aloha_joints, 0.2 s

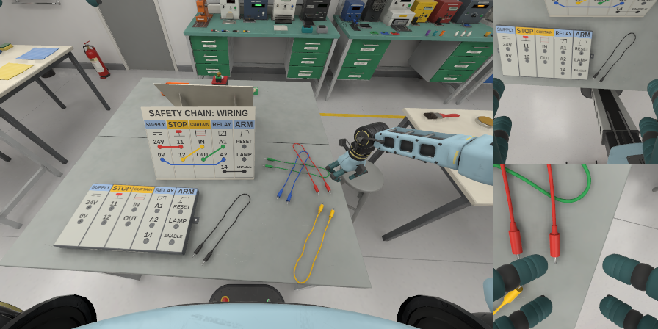R joints 90 51 -123 75 -80 59 -80, 520 -363 928, 0 0 -100, 20 -98 0, 37, tips 19 -27 111, 19 26 111, -19 26 111, -19 -26 111. L joints 154 24 -138 53 -39 115 -74, 470 273 1467, 0 0 -100, 0 -100 0, 112, tips 19 66 131, 19 -66 131, -19 -66 131, -19 66 131. Torso joints 831. Base. Head 0 53. Camera 131 2 1523, 60 0 -80, 0 -100 0
[2.680, 0.412, -2.402, 0.926, -0.674, 2.006, -1.288, 1.00, 0.019, 0.066, 0.131, 0.019, -0.066, 0.131, -0.019, -0.066, 0.131, -0.019, 0.066, 0.131, 1.572, 0.884, -2.140, 1.301, -1.400, 1.025, -1.402, 0.33, 0.019, -0.027, 0.111, 0.019, 0.026, 0.111, -0.019, 0.026, 0.111, -0.019, -0.026, 0.111, 0.831, 0.000, 0.000, 0.000, 0.001, 0.919]

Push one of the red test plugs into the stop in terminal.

[2.684, 0.412, -2.401, 0.932, -0.672, 2.006, -1.283, 1.00, 0.019, 0.066, 0.131, 0.019, -0.066, 0.131, -0.019, -0.066, 0.131, -0.019, 0.066, 0.131, 1.572, 0.888, -2.141, 1.304, -1.400, 1.024, -1.404, 0.33, 0.019, -0.027, 0.111, 0.019, 0.026, 0.111, -0.019, 0.026, 0.111, -0.019, -0.026, 0.111, 0.831, 0.020, 0.028, -0.020, 0.001, 0.919]
